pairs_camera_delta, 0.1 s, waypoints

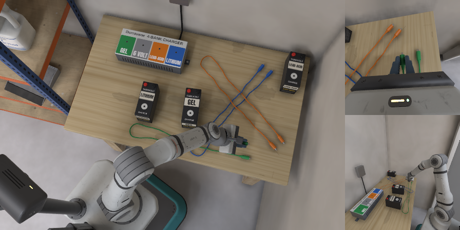R 287 114 1496, 70 21 68, -17 98 -13, 14. Base. Camera 1538, -6 -28 -96

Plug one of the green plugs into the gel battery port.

position x=-10 y=-9 z=-9 rotation rx=+6.6 ry=-1.6 rz=+3.0 grip=-13 | base forward=+0 left=+0 turn_left=-0.1
